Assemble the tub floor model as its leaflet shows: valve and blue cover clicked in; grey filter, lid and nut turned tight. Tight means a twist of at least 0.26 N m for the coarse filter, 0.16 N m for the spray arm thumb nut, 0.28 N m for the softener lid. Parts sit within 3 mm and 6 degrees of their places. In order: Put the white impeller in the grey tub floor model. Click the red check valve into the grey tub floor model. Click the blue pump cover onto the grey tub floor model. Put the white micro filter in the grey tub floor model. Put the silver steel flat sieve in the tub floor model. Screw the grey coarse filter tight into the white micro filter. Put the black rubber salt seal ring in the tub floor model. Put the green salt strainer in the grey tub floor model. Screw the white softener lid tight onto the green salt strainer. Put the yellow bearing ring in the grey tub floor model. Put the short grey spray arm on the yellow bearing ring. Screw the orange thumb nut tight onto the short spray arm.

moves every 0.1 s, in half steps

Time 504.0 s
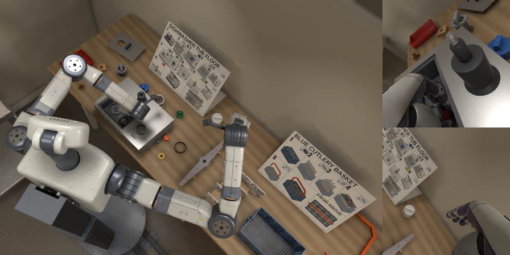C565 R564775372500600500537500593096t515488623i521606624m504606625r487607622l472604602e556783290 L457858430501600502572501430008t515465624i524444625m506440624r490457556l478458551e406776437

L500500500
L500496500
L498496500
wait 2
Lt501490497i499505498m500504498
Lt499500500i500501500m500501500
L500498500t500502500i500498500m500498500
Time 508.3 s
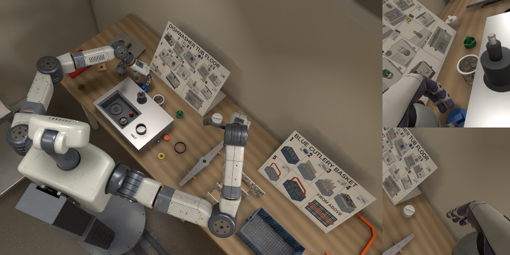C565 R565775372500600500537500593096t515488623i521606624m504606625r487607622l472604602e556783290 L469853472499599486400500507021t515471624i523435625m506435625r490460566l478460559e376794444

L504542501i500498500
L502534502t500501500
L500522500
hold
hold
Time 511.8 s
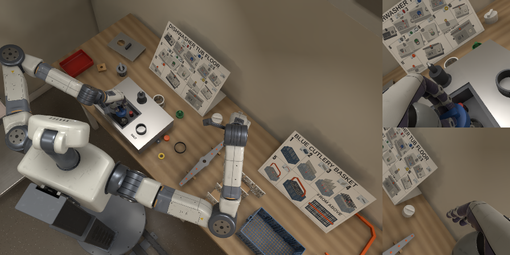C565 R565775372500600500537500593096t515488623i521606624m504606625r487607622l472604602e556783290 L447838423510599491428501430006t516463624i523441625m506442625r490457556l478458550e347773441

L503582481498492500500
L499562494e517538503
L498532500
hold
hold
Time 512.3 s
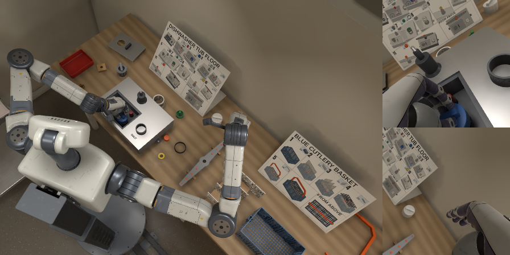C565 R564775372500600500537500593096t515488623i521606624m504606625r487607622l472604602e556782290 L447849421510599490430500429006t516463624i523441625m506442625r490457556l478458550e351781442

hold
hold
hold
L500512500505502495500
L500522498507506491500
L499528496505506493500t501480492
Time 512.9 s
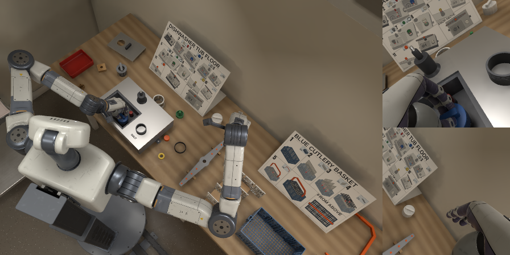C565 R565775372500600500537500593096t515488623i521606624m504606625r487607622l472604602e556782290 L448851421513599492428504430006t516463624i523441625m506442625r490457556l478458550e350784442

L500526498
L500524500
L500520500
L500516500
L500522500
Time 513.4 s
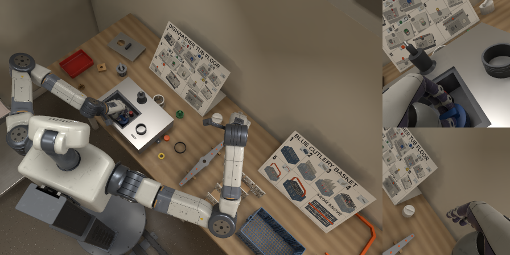C565 R564775372500600500537500593096t515488623i521606624m504606625r487607622l472604602e556782290 L448855421514599494428506431006t515463624i523442625m506442625r490457556l478458550e349788442

L500528502
L500532502
hold
L500530502
hold
hold
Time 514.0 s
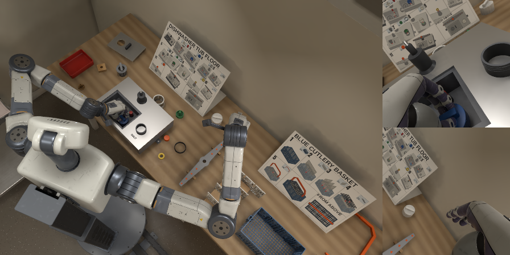C565 R564774371500600500537500593096t515488623i521606624m504606625r487607622l472604602e556783290 L448856421515599494428507431006t515464624i523442625m506443624r490457556l478458550e349789442

L500524502e508506501
L500516502
L500510502
L500502500
L500496500
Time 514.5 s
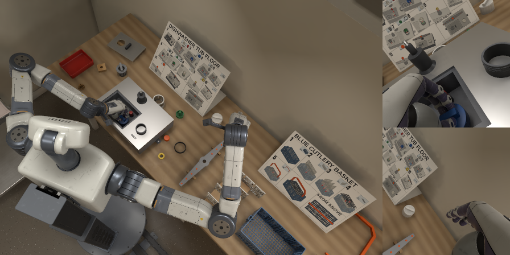C565 R564775372500600500537500593096t515488623i521606624m504606625r487607622l472604602e556783290 L448855421514599493428506431006t515464624i523442625m506442625r490457556l478458550e350788442

L500492500
L500492500
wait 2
Lt501489496i499505498m500505497
Lt500501500i500501500m500501500
Lt500502500i500498500m500498500
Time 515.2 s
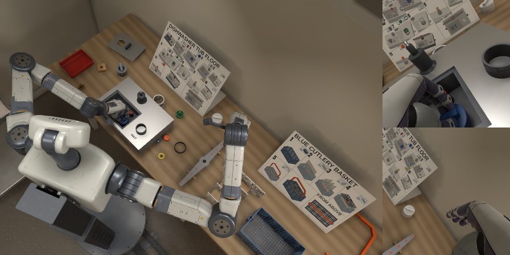C565 R565775372500600500537500593096t515488623i521606624m504606625r487607622l472604602e556782290 L448855421514599493428505431008t515465624i523441625m506442625r490457556l478458550e350787442

Lt500503500i500496500m500496500
Lt500504500i500494500m500494500r500501502l500501501
Lt500504500i500496500r500504504l501502505
Lr500501505l500501504
Lr500501503l501502504
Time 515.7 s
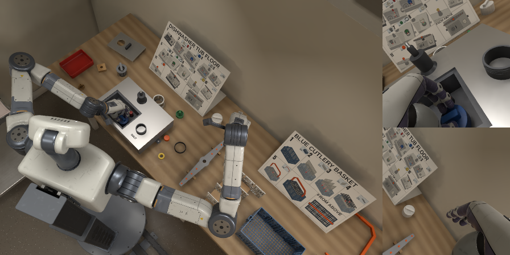C565 R564775372500600500537500593096t515488623i521606624m504606625r487607622l472604602e556782290 L448854421514599493428505431020t515470624i523436625m506435626r490459560l478460554e349787442

L500492500r500499504l500501504
L500476500l501501504
L500464500r500500503
L500464500
L500474500r500500502l500500501e502476498
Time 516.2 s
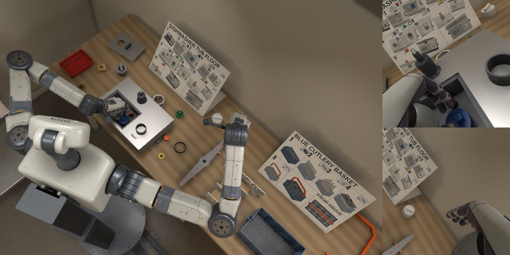C565 R564775372500600500537500593096t515488623i521606624m504606625r487607622l472604602e556782290 L448848421514599493428505431020t515471624i523436625m506435626r490459564l479461559e349783442

L500488500r500501501
Lr500501501
L500498500
hold
L500496500t500506500i501494500m501494500
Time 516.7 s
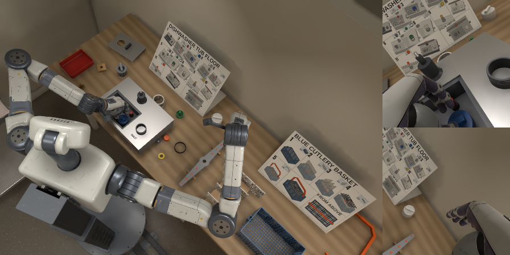C565 R564775372500600500537500593096t515488623i521606624m504606625r487607622l472604602e555782290 L447847421514599493428505431021t515471624i523435625m506435626r490460566l479461560e349781442

L500472500t500518500i501482500m501482500
L502442502t500525500i500476500m500476500
L507412503502504500500
L514398510502514502500e488428486
L538400526505536503500e498428486
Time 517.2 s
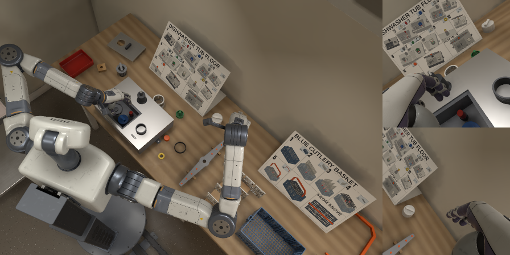C565 R564775372500600500537500593096t515488623i521606624m504606625r487607622l472604602e555782290 L449829423513599494423506436071t515496624i523410625m506410626r490460566l479461560e347771440

L563418543505556503500
L579450553507568503500
L581476554509572503500
L581494554509572503500
L581500554509572503500e581570526
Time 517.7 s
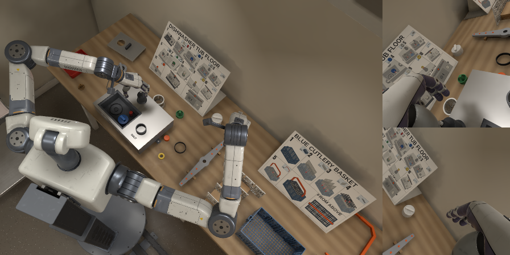C565 R564775372500600500537500593096t515488623i521606624m504606625r487607622l472604602e555782290 L468819435505600494401505490072t515497624i523410625m506410626r490460566l479461560e357766441

L579504553509572503500e595596524
L579516555509574503500e620590514
L582528556509574503500e633560498
L572558548509566503500
L556586536506552501500
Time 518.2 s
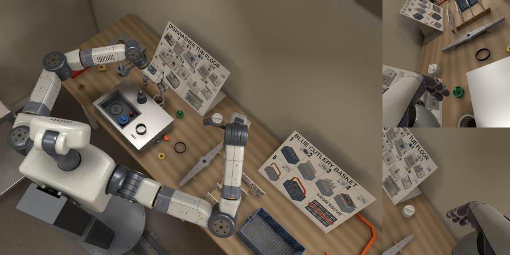C565 R565775372500600500537500593096t515488623i521606624m504606625r487607622l472604602e555782290 L487827448500600499413501548072t515497624i523410625m506410626r490460566l479461560e386785443

L532606521504532501500
L512604510
L501586504e505538495
L498566502
L500536500
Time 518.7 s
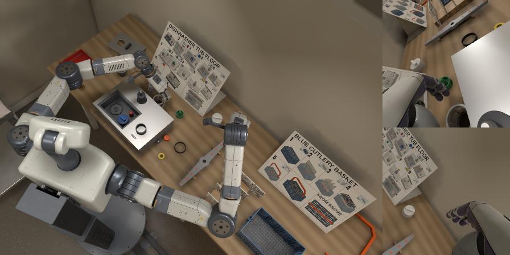C565 R564775372500600500537500593096t515488623i521606624m504606625r487607622l472604602e555782290 L490849450500600499417500557072t515497624i523410625m506410626r490460566l479461560e396797440

L500514500502500500500
hold
hold
hold
hold
L502518502
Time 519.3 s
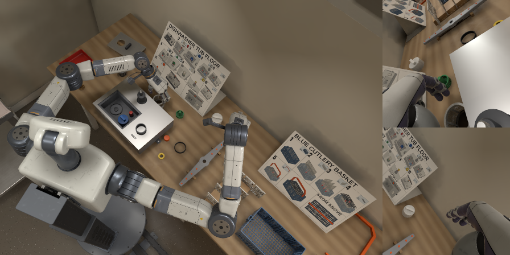C565 R564775372500600500537500593096t515488623i521606624m504606625r487607622l472604602e555782290 L490849450500600500417500556072t515497624i523410625m506410626r490460566l479461560e395798440

L502536502
L502544500
L500536500
L500522500
hold
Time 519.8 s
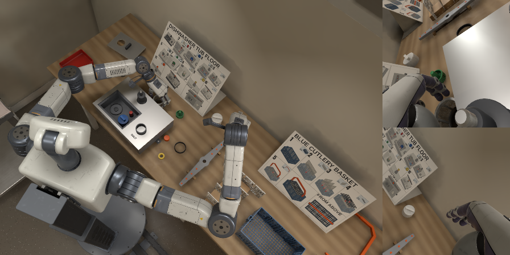C565 R564775372500600500537500593096t515488623i521606624m504606625r487607622l472604602e555782290 L490857450500600500417500556072t515497624i523410625m506410626r490460566l479461560e396803439

hold
hold
Lt500494500i500505500m500505500
hold
Lt500495500i500505500m500505500
Lt500495500i500505500m500505500
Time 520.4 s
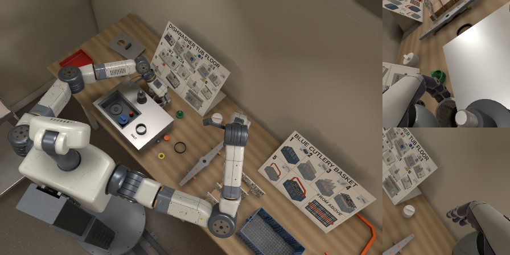C565 R564775372500600500537500593096t515488623i521606624m504606625r487607622l472604602e555782290 L490857450500600500417500556061t515491624i523416625m506415626r490460566l479461560e396803439

Lt500495500i500505500m500505500
Lt500495500i500505500m500505500
Lt500501500i501500500m500506500
Lt500495500i500502500m500502499
Lt501489499i500504499m500503498r500500498l500500498
Lt501483498i499507499m500505498r500500497l501500497
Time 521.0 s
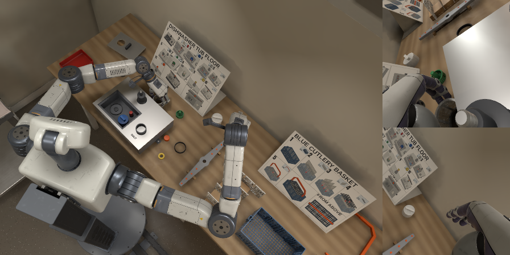C565 R564775372500600500537500593096t515488623i521606624m504606625r487607622l472604602e555782290 L490857450500600500417500556054t515488624i524420625m506419625r490460565l479461559e396802439

Lt501485499m500506499r500500497
Lt501485499i499508500m500508499r500500497l501499497
L502484502r500500497
L505456505r500500497l500500498
L505420509t500485498r500500497l500500498e503454506
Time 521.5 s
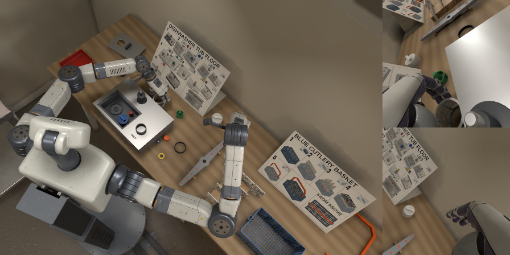C565 R564775372500600500537500593096t515488623i521606624m504606625r487607622l472604602e555782290 L491854451500600500417500556052t515487625i524420626m506420625r491460560l479460555e397801439

L501392506e499440508
L476394518500494500500r500499498l500499498e474444514
L439422540500484500500e434462520
L405458563500476500500e402480523
L386482572498472500500t501485498r499499499l500499499e390492519
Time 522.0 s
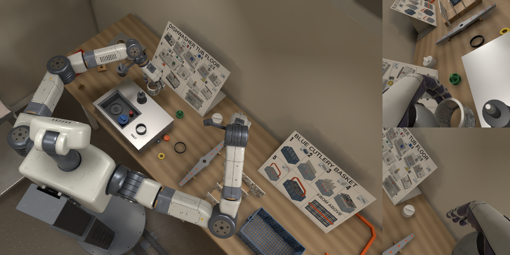C565 R565775372500600500537500593096t515488623i521606624m504606625r487607622l472604602e555782290 L481833458500600501413500549052t515487624i524420626m506420625r491459558l479460552e386790444

L379498557498470500500e376494511
L373500530500466500500
L379500486500464500500r500499499l500499499
L390498440500464500500
L408500405498466500500
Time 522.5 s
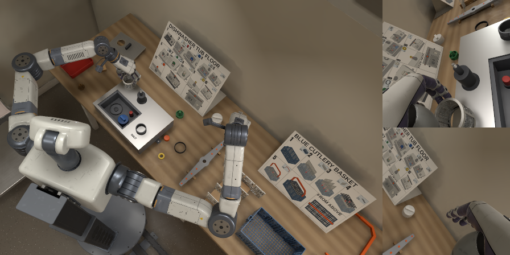C565 R564775372500600500537500593096t515488623i521606624m504606625r487607622l472604602e555782290 L451832461500600501402500521052t515487624i524420626m506420625r490458556l478458551e351788442

L422502389498470500500e387482465
L439522394498476500500e412486467
L455556418498482500500
L474576449498488500500
L488578477
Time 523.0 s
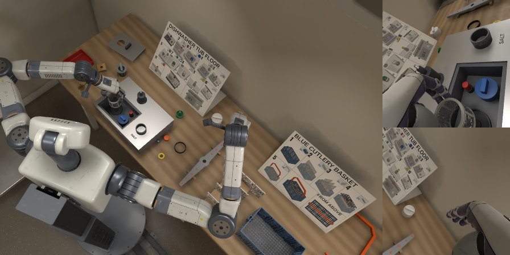C565 R564775372500600500537500593096t515488623i521606624m504606625r487607622l472604602e555782290 L436841439500600500400500501052t515487624i524420626m506420625r490458556l478458551e331788435

L497556496
L500528500
hold
hold
hold
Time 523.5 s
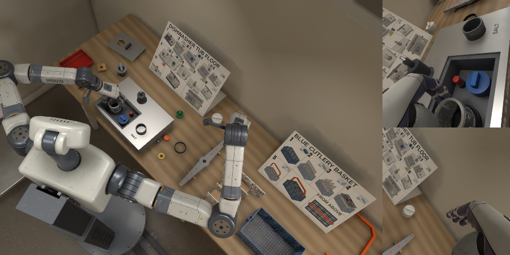C565 R564775372500600500537500593096t515488623i521606624m504606625r487607622l472604602e555782290 L436849438500600500400500500052t515487624i524420626m506420625r490458556l478458551e331792435

L500510502498500500500
L502522502496500501500
L502528500
L500524500
L500514498
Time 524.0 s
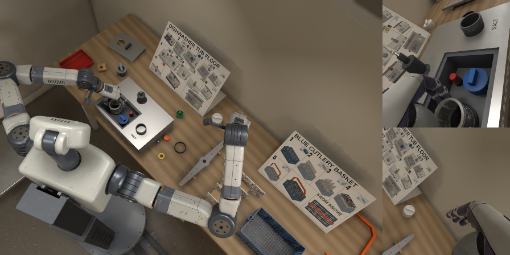C565 R564775372500600500537500593096t515488623i521606624m504606625r487607622l472604602e555782290 L436853438500600498400500500052t515487624i524420626m506420625r490458556l478458551e331794435

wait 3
Lt501492500i500504500m500504500
Lt501500500i500500501m500501500
Lt500502500i500498500m500498500
Lt500504500i500496500m500496500
Lm500496500
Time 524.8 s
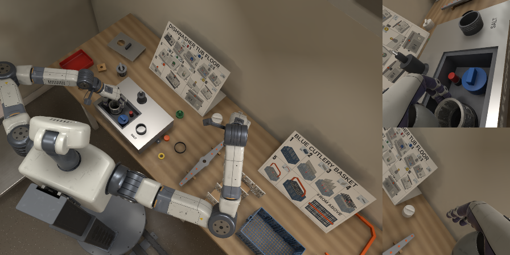C565 R564775372500600500537500593096t515488623i521606624m504606625r487607622l472604602e555782290 L436854438500600498400500500058t515490624i524418626m506417626r490458556l478458551e331794435

Li500497500r500500501l500500501
Lr500500503l500502503
Lr500501504l501503504
L500486502r500502507l500501503
L500462502r500501505l500500502
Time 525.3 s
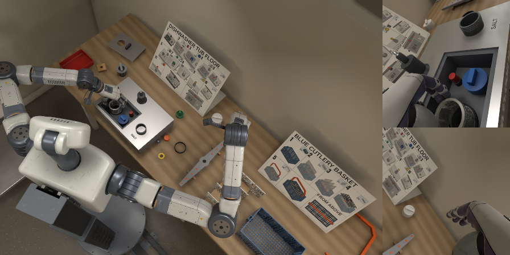C565 R564775372500600500537500593096t515488623i521606624m504606625r487607622l472604602e555782290 L436852438500600498400500500062t515492625i524415626m506415626r490460562l478460555e331794435

L500438500l500500502
L500424498r500500502e496462501
L500426500r500500502l500500502
L500438500
L500458500r500500501l500500502
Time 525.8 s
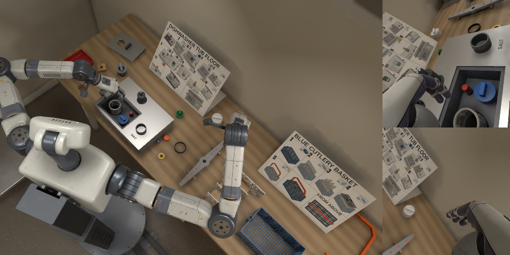C565 R565775372500600500537500593096t515488623i521606624m504606625r487607622l472604602e555782290 L436835438500600498400500500062t515492625i524415626m506415626r490460566l478460558e330787435

L500480500l501500501
Ll501500501
hold
Ll500501501
hold
B500500493
B500500480
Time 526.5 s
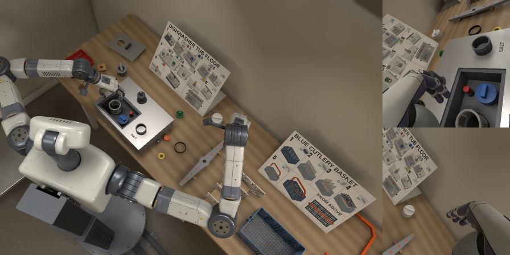C565 R565775371500600500538500593096t515488623i521606624m504606625r487607622l472604602e555782289 L437834438500600498400500501062t515492625i524415626m506415626r490460566l478461560e331786435

B500500466
B500500453
B500500442
B500500433
B500500428
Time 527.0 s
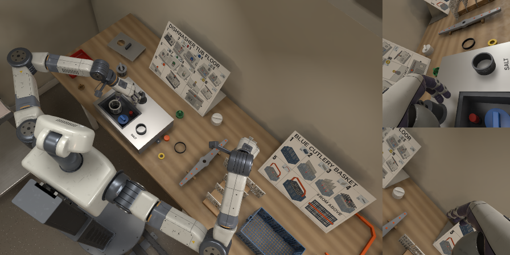C565 R571775344500600500554500584096t515488623i521606624m504606625r487607622l472604602e547782264 L458834432499600498402500519062t515492625i524415626m506415626r490460566l478461560e353786449

B500500425
B500500425
B500500427
B500500432
B500500441
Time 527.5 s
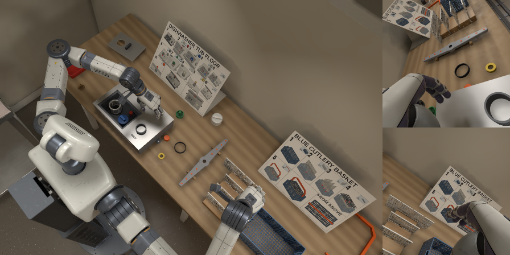C565 R571775301500600501575500567096t515488623i521606624m504606625r487607622l472604602e526783231 L486834417499600499411500545062t515492625i524415626m506415626r490460566l478461560e390786461

B500500452
B500500464
B500500478
hold
hold
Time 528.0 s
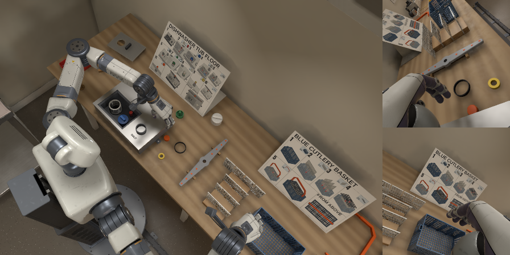C565 R568775283500600501582500557096t515488623i521606624m504606625r487607622l472604602e515782219 L496834408499600499417500555062t515492625i524415626m506415626r490460566l478461560e406786464

L498500507500496500500t500499500i500499500m500501500 B500500500
L494502532500480500500t500488500i500510500m500512500
L488506562500460500500
L482508594500440500500t500489500i500510500m500513500
L478510614500428500500t500490500i500507500m500506500
